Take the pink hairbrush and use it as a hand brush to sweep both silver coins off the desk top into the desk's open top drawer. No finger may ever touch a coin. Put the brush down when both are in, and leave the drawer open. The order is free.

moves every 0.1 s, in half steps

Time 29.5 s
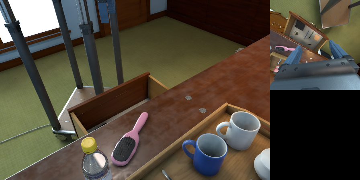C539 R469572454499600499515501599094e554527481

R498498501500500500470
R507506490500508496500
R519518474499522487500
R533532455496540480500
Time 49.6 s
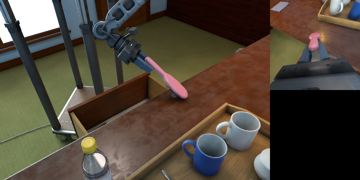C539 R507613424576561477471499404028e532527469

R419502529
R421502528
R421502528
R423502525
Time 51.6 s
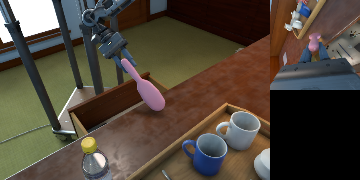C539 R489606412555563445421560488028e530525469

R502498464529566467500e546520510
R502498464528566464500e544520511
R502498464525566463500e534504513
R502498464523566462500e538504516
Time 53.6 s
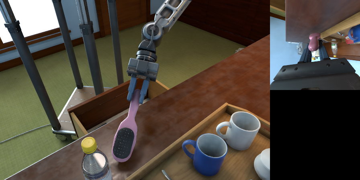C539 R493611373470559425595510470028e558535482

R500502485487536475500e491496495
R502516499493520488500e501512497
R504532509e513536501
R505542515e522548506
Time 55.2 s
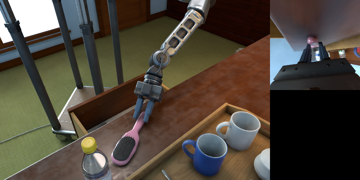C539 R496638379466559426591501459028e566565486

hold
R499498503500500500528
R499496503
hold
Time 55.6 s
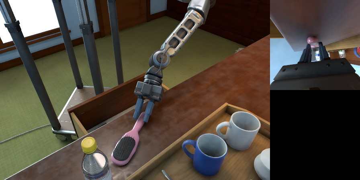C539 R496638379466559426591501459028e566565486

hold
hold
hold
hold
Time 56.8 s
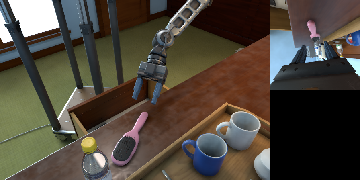C539 R501619387466559426591501459065e572550492

R516428537
R511446526
R504470514
hold
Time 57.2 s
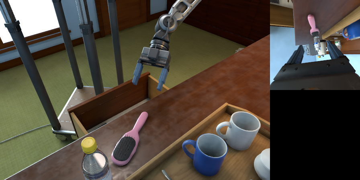C539 R503610392466559426591501459080e575539498

hold
hold
R498496501
hold
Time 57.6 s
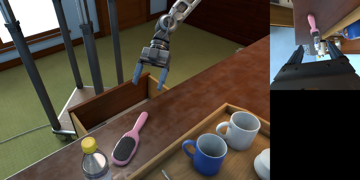C539 R503610392466559427591501459080e575539498

hold
hold
hold
hold
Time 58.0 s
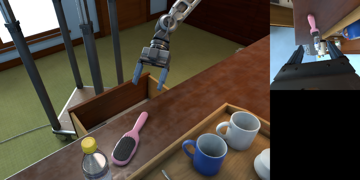C539 R503610392466559427591501458080e575539498

done
